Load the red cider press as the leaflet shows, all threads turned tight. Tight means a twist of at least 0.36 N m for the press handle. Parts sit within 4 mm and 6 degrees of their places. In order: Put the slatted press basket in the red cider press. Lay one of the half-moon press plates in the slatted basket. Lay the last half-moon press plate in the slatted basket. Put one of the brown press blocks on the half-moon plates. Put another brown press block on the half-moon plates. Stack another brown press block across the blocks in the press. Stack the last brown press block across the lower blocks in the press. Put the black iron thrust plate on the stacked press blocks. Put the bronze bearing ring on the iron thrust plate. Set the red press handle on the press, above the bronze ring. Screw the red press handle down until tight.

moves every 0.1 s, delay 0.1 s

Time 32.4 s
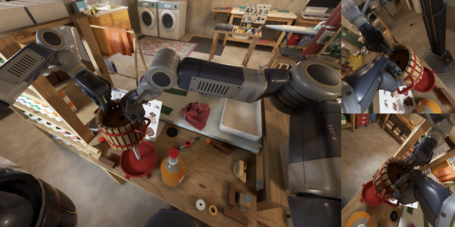C548 R469589324501600499409501541007t515535625i523557626m507556625r490543556l478542551e571543305 L433590340500600500408500540007t515465624i523443626m506443625r490457556l478458551e384556285

Lt502471487i498515493m499513493
hold
hold
hold
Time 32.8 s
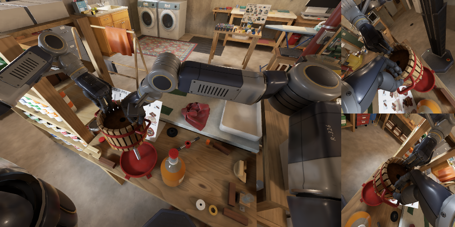C548 R469590324501600500409501540007t515535625i523556626m507556625r490543556l478542551e571543306 L433591340500600500408500540007t515465624i525443625m505443625r490457556l478458551e384557285

R502497497 L502496498
R503497497 L503496497
hold
hold
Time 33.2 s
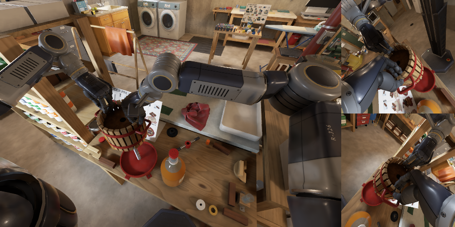C548 R469590324501600500409501540007t515535625i523556626m507556625r490543556l478542551e571543305 L434591340500600500408500540007t515465624i525444625m505443625r490457556l478458551e384557285

R502496497 L502495497
hold
R501498498 L501498497
R501504498 L501504498500501500500e501500501
